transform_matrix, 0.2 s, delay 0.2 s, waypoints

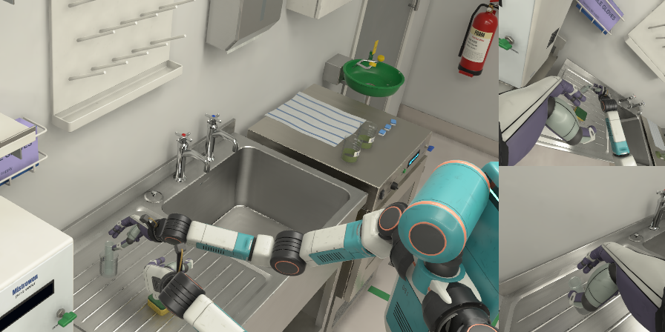R 670 -600 127, 76 2 -65, 2 -100 -1, 46, tips 15 16 122, 23 77 123, 6 77 123, -8 29 71, -18 31 63. L 571 -194 397, -55 -76 -34, -82 41 40, 52, tips 15 -14 122, 24 -81 123, 6 -81 123, -8 -31 78, -18 -32 70. Camera 812 1019 1511, -25 -79 -55, -97 21 13
right matrix: 0.651 0.020 0.758 0.670 0.005 -1.000 0.021 -0.600 0.759 -0.010 -0.651 0.127; gripper: 0.046; thumb: 0.015 0.016 0.122; index: 0.023 0.077 0.123; middle: 0.006 0.077 0.123; ring: -0.008 0.029 0.071; little: -0.018 0.031 0.063
left matrix: 0.167 -0.818 -0.551 0.571 -0.501 0.411 -0.762 -0.194 0.849 0.403 -0.341 0.397; gripper: 0.052; thumb: 0.015 -0.014 0.122; index: 0.024 -0.081 0.123; middle: 0.006 -0.081 0.123; ring: -0.008 -0.031 0.078; little: -0.018 -0.032 0.070

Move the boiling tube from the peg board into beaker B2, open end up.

right matrix: 0.656 0.018 0.754 0.643 0.006 -1.000 0.019 -0.584 0.754 -0.008 -0.656 0.188; gripper: 0.057; thumb: 0.015 0.013 0.122; index: 0.023 0.083 0.123; middle: 0.006 0.083 0.123; ring: -0.008 0.031 0.077; little: -0.018 0.032 0.070
left matrix: 0.166 -0.819 -0.549 0.571 -0.497 0.412 -0.764 -0.194 0.852 0.399 -0.339 0.397; little: -0.018 -0.032 0.071
